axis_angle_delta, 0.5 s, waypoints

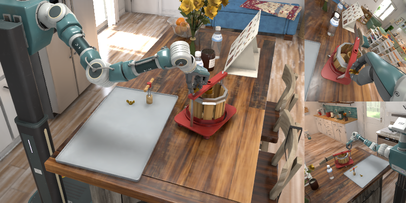R 51 -772 234, 2 0 -100, 89 -45 1, 8, tips 14 33 124, 24 55 125, 5 57 125, -10 42 56, -22 42 51. Base. Camera -1012 -1026 904, 77 32 -56, 37 -93 -2

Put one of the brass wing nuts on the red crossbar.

position: 0.3 0.3 -0.4; rotation: 0.16 0.99 0.00 2.1; gripper: 0.0; thumb: 0.3 2.0 -0.7; index: -0.3 -1.1 -0.5; middle: 0.0 -0.9 -0.4; ring: 0.0 -0.1 0.0; little: 0.1 0.0 0.0
base: 0.0 0.0 0.0
